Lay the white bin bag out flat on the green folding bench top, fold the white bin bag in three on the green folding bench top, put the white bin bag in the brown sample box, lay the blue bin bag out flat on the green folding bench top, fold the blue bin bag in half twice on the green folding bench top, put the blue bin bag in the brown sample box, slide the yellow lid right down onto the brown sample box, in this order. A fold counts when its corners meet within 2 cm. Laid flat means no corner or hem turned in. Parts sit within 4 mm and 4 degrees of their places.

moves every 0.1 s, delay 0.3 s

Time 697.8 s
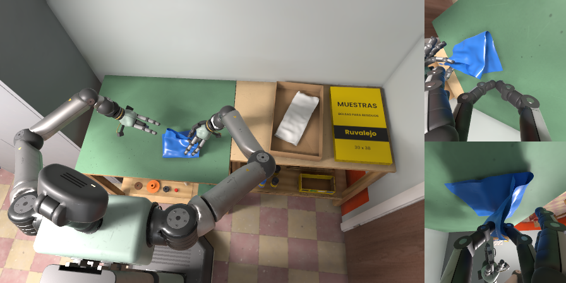C565 R457816404429571498502499400000t500491646i523577645m500508649r477587641e532738336 L402805416551586497421548538000t500509644i523410639m500495646r477409638e310741372

R500494490504498500500 L504497509511513506500
R499495490505499501500 L506498509509513507500
R499497488505499501500 L507499509508513508500
R500498487506499500500e509497486 L510499510507514509500e531481510
R500498487507499500500 L511500510506514510500e536477512
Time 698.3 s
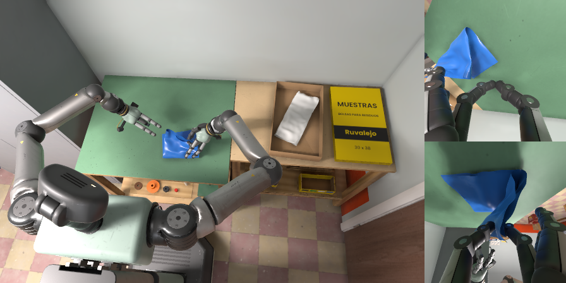C565 R457812399429571502504507400000t500491646i523577645m500508649r477587641e536737330 L404804422541591503431529566000t500509644i523410639m500494646r477409638e316733376

R500498487507499501500 L511499510507513511500e536479508
R500499487507499501500 L511500509507513511500e538479508
R500498487507500500500 L511500510506514510500e539479505
R500499487507500500500 L510500510506514510500
R500499487508499500500 L510500510507513510500
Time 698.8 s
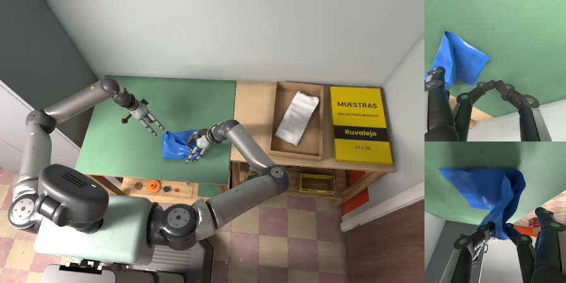C565 R457811393428569509506518402000t500491646i523577645m500508649r477587641e542736321 L409804428526596506447509585000t500509644i523410639m500494646r477409638e331724382

R499499487507499501500 L511500510507513510500
R499498488507499501500 L511500509507513510500
R499498488507499500500 L510500508506512510500
R499499489505500500500 L508500507505511509500
R499499492504500500500 L505499505504508506500
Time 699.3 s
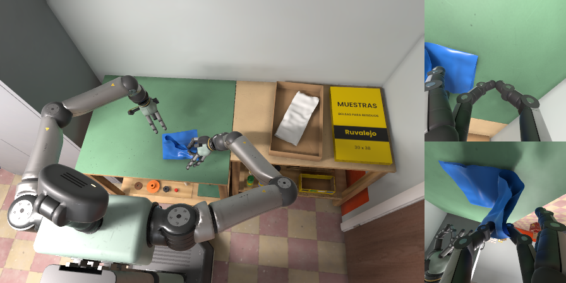C565 R458811386428567517507532405000t500491646i523577645m500508649r477587641e546735311 L415805435509599513472490595000t500509644i523410639m500494646r477409638e351716383

R500499495 L502499503503504503500
R498499497501500500500 L500500501501502501500
R498499499
hold
hold
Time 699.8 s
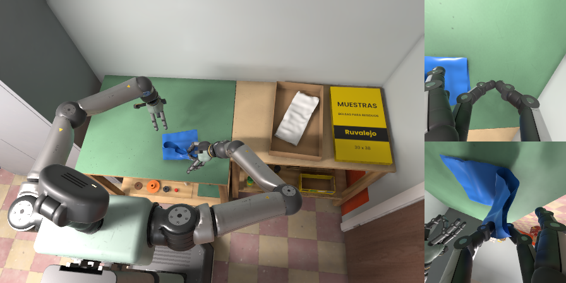C565 R458811382427565523507540409000t500492646i523577645m500508649r477587641e548735305 L419805439498598520491480598000t500509644i523410639m500494646r477409638e364714382

hold
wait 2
L498499498
hold
L498499499
hold
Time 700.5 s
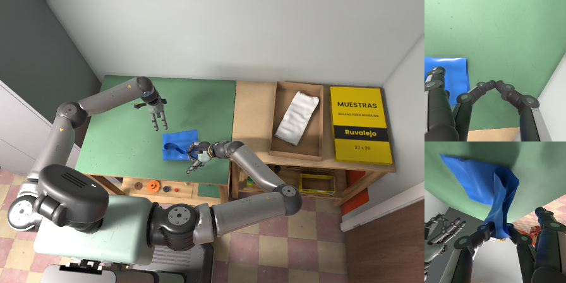C565 R458811382427565523507540409000t500492646i523577645m500508649r477587641e548735304 L419805439498598520492480598000t500509644i523410639m500494646r477409638e364714382

hold
hold
hold
Lm500504499
hold
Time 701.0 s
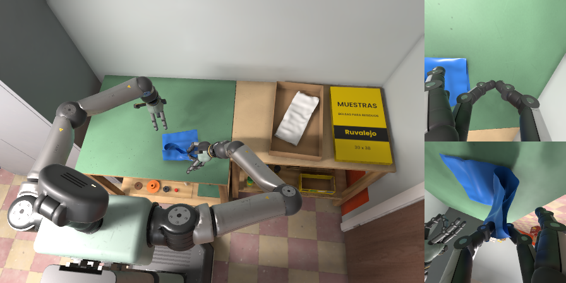C565 R458811382427565523507540409000t500492646i523577645m500508649r477587641e548735304 L419805439498598520491480598000t500509644i523410639m500494646r477409638e364714382

hold
hold
hold
hold
hold
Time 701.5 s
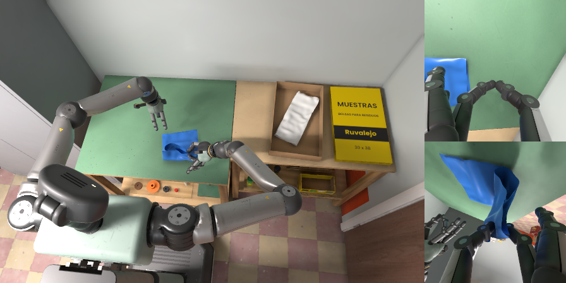C565 R458811382427565523507540409000t500492646i523577645m500508649r477587641e548735304 L419805439498598520491480598000t500509644i523410639m500494646r477409638e364714382

hold
hold
hold
hold
hold
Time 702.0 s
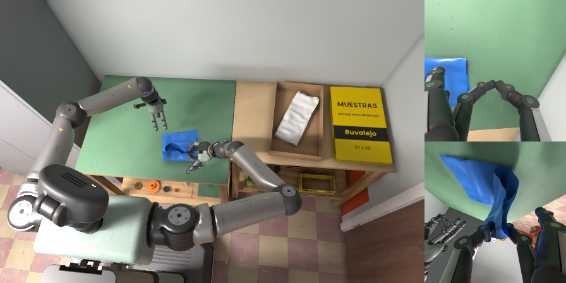C565 R458811382427565523507540409000t500492646i523577645m500508649r477587641e548735305 L419805439498598520491480598000t500509644i523410639m500494646r477409638e364714382

hold
hold
hold
hold
hold
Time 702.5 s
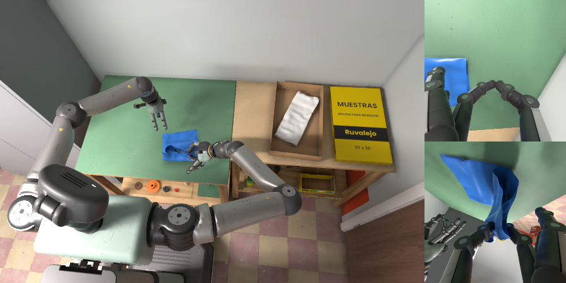C565 R458811382427565523507540409000t500492646i523577645m500508649r477587641e548735304 L419805439498598520491480598000t500509644i523410639m500494646r477409638e364714382

hold
hold
hold
hold
hold
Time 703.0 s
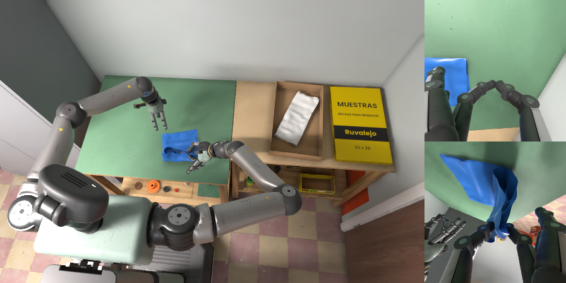C565 R458811382427565523507540409000t500492646i523577645m500508649r477587641e548735304 L419805439498598520491480598000t500509644i523410639m500494646r477409638e364714382

hold
hold
hold
hold
hold
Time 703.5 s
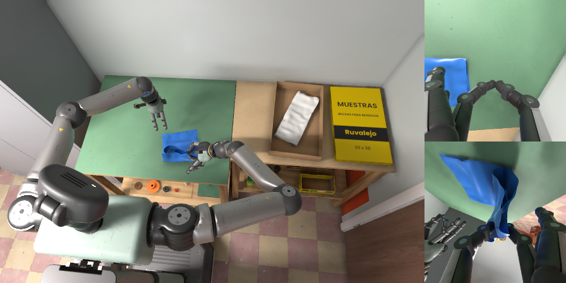C565 R458811382427565523507540409000t500492646i523577645m500508649r477587641e548735304 L419805439498598520491480598000t500509644i523410639m500494646r477409638e364714382

hold
hold
Lm500503498
hold
hold
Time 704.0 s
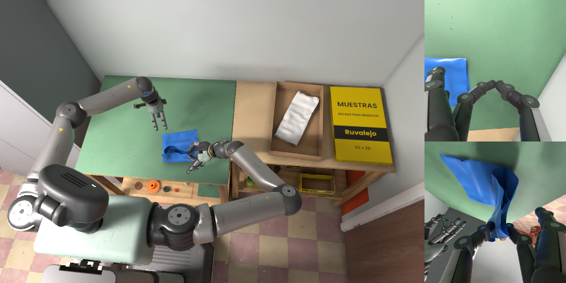C565 R458811382427565523507540409000t500492646i523577645m500508649r477587641e548735304 L419805439498598520491480598000t500509644i523410639m500494646r477409638e364714382

Lm500503499
hold
hold
hold
hold
